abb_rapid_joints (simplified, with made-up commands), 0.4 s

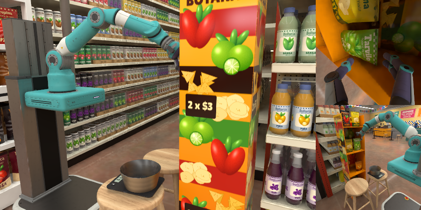R joints -13 45 67 -35 23 30, 712 112 982, 78 1 -63, 63 1 78, 63, tips 0 -39 122, 10 38 123, -10 38 123. Torso joints 496. Camera 1068 -825 1020, -47 86 -20, 88 48 -1
MoveAbsJ [-13.0,45.3,66.7,-35.4,23.3,30.1], v10, fine, tool0;
g_MoveTo 62.8;
Set_thumb [0.0,-39.2,122.4];
Set_index [9.7,37.9,122.9];
Set_middle [-9.7,38.1,123.3];
Set_torso [496.0];

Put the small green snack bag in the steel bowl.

MoveAbsJ [-12.0,57.5,48.8,-28.1,28.5,18.8], v200, fine, tool0;
g_MoveTo 63.3;
Set_thumb [0.0,-39.5,122.4];
Set_index [9.7,38.6,122.9];
Set_middle [-9.7,38.7,123.3];
